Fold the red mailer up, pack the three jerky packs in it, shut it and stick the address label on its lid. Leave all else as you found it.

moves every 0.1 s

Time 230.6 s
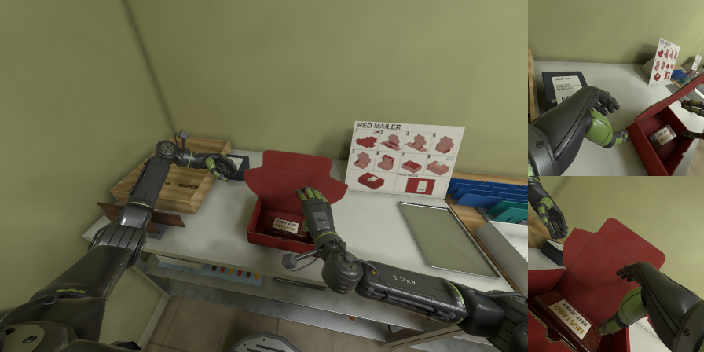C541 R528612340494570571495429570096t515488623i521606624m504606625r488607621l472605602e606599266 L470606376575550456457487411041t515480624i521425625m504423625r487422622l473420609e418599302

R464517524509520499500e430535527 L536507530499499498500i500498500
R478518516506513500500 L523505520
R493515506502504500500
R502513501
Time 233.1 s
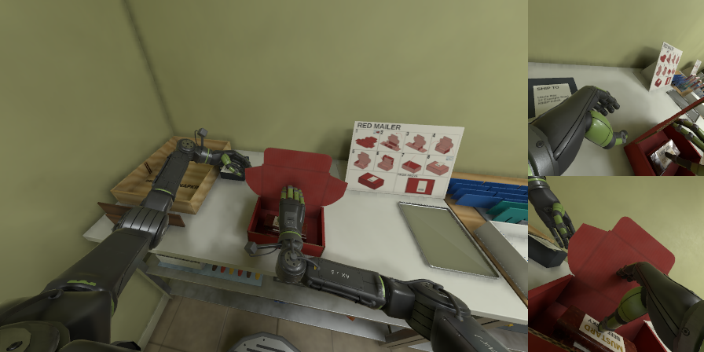C541 R519619349508564577508423563096t515491624i521606624m504607625r488607621l472605602e587610273 L480609385576548457457487411045t515483624i521423625m504423625r487422622l473420609e428594310

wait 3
Rt502474488
hold
Rm500500501
Rt502474488
hold
hold
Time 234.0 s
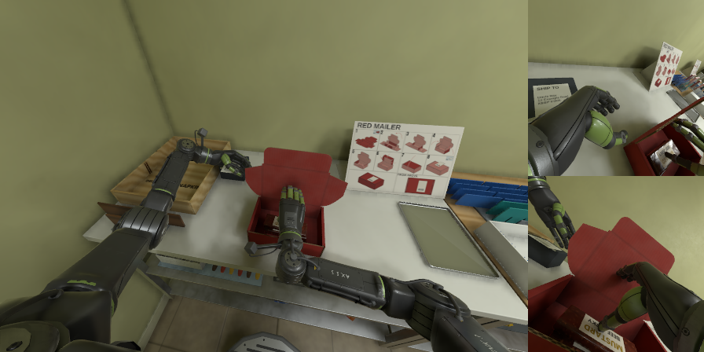C541 R519619349508563577508423563096t516491624i521606624m504607626r488607621l472605602e587610273 L480609385576548457457487411045t515483624i521423625m504423625r487422622l473420609e428594310

hold
Rt502475489m500499500
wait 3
Rm500500499
hold
hold
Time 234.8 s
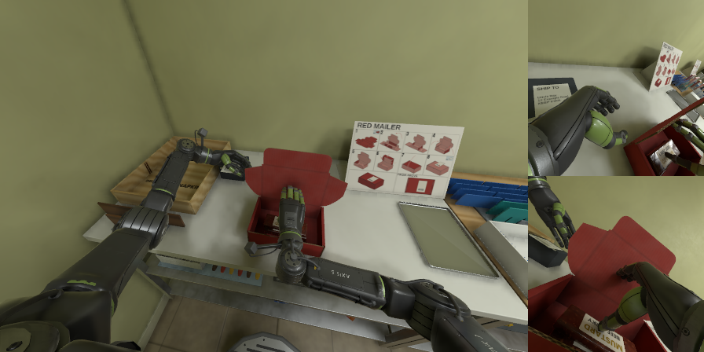C541 R519619349508564577508423563096t516492624i521606624m504606625r488607621l472605602e587610273 L480609385576548457457487411045t515483624i521423625m504423625r487422622l473420609e428594310

hold
Rt501474488
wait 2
Rm500501501
Rt501473488
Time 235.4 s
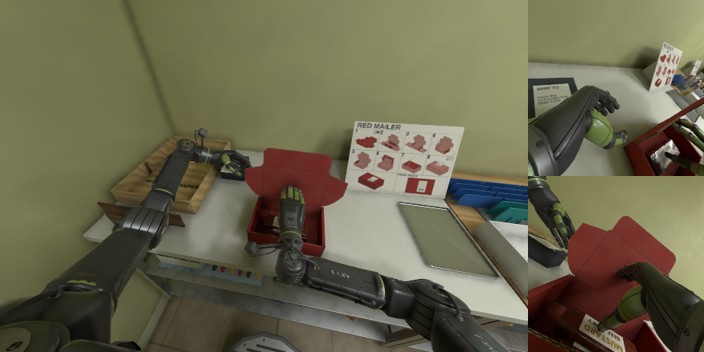C541 R519619349508564577508423563096t515491624i521606624m504606625r488607621l472605602e587610273 L480609385576548457457487411045t515483624i521423625m504423625r487422622l473420609e428594310

hold
Rt501474488
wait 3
Rt501473487m500501499
hold
hold
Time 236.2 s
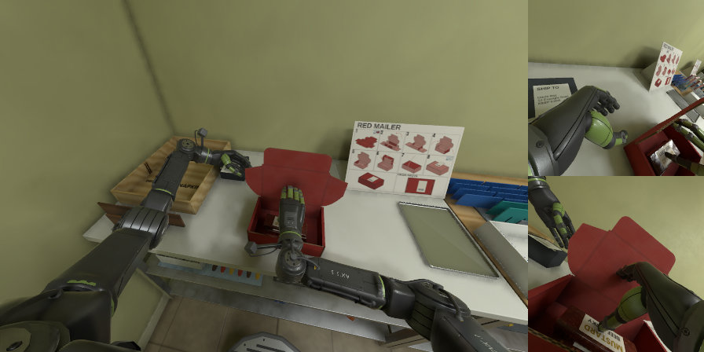C541 R519619349508564577508423563096t515491624i521606624m504606625r488607621l472605602e587610273 L480609385576548457457487411045t515483624i521423625m504423625r487422622l473420609e428594310

hold
Le491494501
Rt502473487 L501499499e485490501
Le486490501
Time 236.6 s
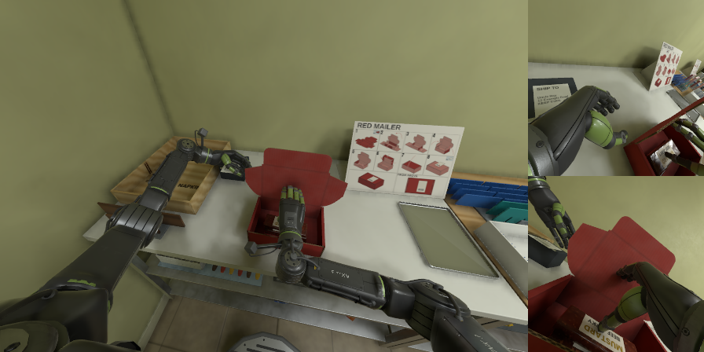C541 R519619349508564577508423563096t515491624i521606624m504606625r488607621l472605602e587610273 L480609385576548457457487411045t515483624i521423625m504423625r487422622l473420609e425592310

Rt502474488m500502500 L501499499e488490502
Le488488503
Rt502474488 Le489488502
Rt502475488 Le491488503
